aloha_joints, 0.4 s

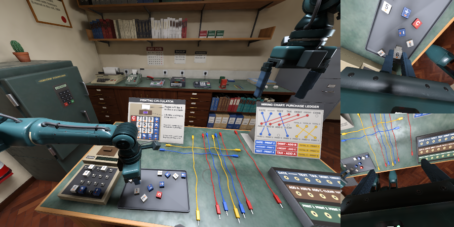R joints 142 43 -121 79 -56 104 -149, 463 -295 1198, 0 0 -100, 0 -100 0, 110. L joints 94 45 -103 125 86 -80 6, 356 147 892, 0 -1 -100, -96 -28 0, 19. Torso joints 366. Base. Camera 119 6 1318, 86 6 -51, 7 -100 0
[1.636, 0.791, -1.790, 2.179, 1.506, -1.393, 0.105, 0.17, 2.475, 0.749, -2.111, 1.387, -0.979, 1.815, -2.607, 1.00, 0.366, 0.000, 0.000, 0.000]

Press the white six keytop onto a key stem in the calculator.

[1.623, 1.077, -1.787, 2.175, 1.492, -1.409, 0.437, 0.12, 2.473, 0.752, -2.113, 1.394, -0.981, 1.811, -2.605, 1.00, 0.368, 0.000, 0.000, 0.000]
